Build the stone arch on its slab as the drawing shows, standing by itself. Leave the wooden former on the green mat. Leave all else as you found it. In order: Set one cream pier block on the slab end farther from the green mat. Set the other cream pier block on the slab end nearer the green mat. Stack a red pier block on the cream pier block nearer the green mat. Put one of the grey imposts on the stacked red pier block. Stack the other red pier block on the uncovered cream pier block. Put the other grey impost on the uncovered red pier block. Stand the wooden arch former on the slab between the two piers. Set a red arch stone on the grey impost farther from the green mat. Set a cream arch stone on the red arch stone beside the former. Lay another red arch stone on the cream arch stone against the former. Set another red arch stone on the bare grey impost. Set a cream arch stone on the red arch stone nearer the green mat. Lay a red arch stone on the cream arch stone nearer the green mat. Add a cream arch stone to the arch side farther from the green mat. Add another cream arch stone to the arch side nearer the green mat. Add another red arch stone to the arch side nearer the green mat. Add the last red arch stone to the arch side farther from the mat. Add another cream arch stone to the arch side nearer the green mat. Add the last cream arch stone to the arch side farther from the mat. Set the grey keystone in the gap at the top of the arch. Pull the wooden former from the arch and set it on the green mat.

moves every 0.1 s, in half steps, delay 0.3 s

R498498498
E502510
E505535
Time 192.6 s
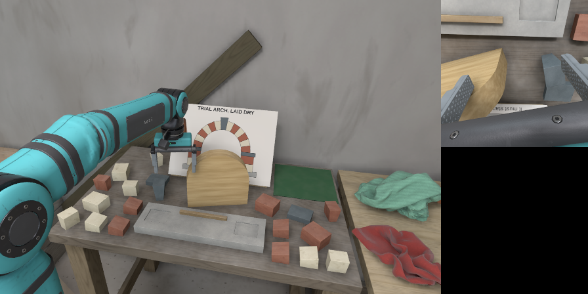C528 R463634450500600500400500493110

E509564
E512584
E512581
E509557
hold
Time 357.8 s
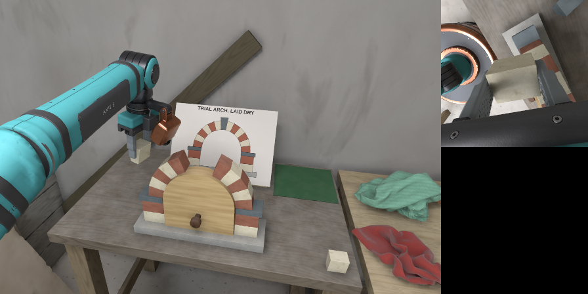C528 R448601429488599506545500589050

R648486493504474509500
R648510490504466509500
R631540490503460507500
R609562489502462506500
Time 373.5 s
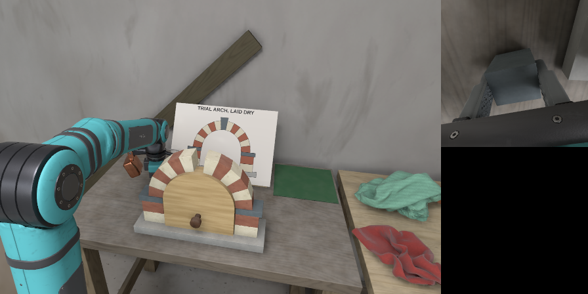C528 R444665470500600500509500400050

R500458498
R505418492
R509384487
R518356479
R524346474
R529344468
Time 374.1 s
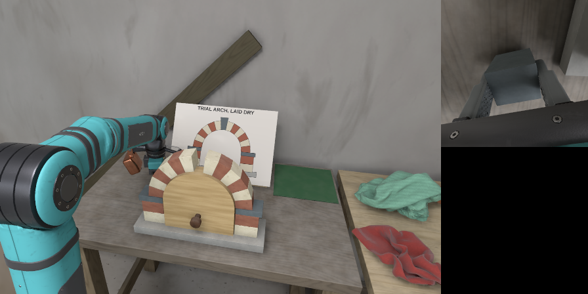C528 R445658469500600500509500400050

R533346463
R536348459
R538350455500502500500
R542352452
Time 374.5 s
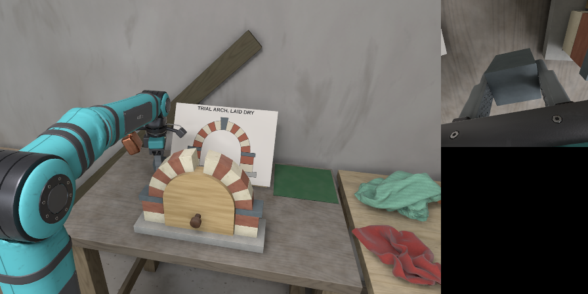C528 R448635466500600500509500400050

R545356448500504500500
R551360444500506500500
R557364436500508500500
R567374428500512498500
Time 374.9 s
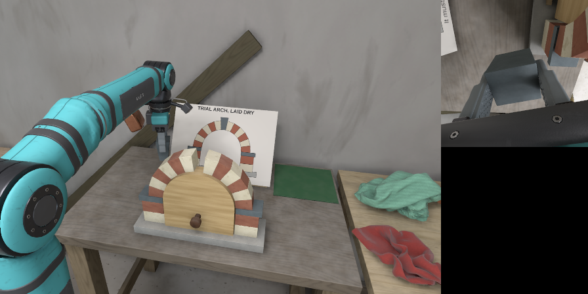C528 R455611459500600500508500400050

R577390418500516498500
R590422408498522498500
R598456400498528500500
R595500403498530500500
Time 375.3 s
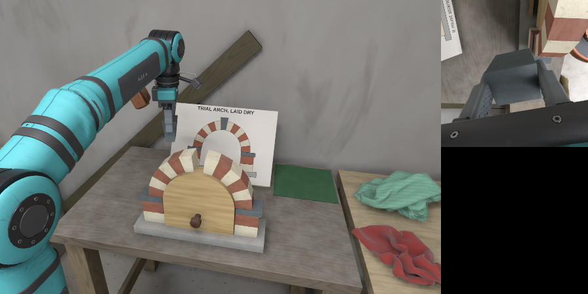C528 R464590449499600501503501400050

R584534414500530498500
R559550440500522498500
R534548463
R514534484
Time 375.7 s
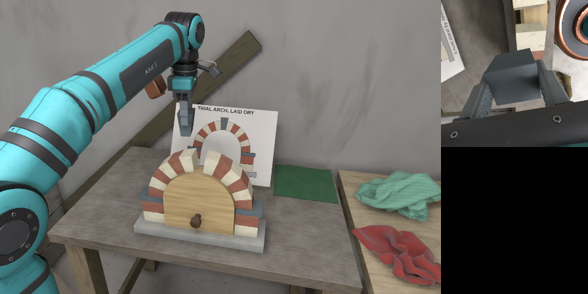C528 R479584434499600500489500401050

hold
hold
hold
hold
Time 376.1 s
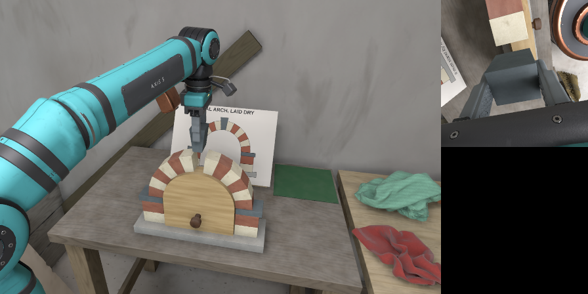C528 R485591428500600500482500402050

R500514498
R502534498
R502548498
R502552498
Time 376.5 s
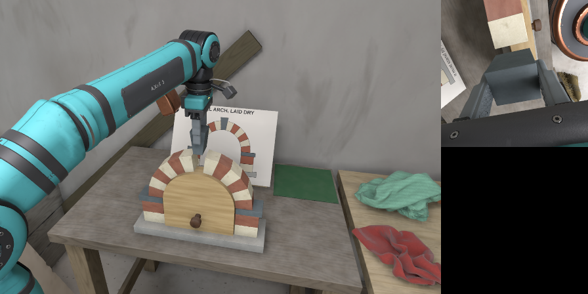C528 R485592428500600500482500402050

R499546496
R499538496
R497526496
R498516498
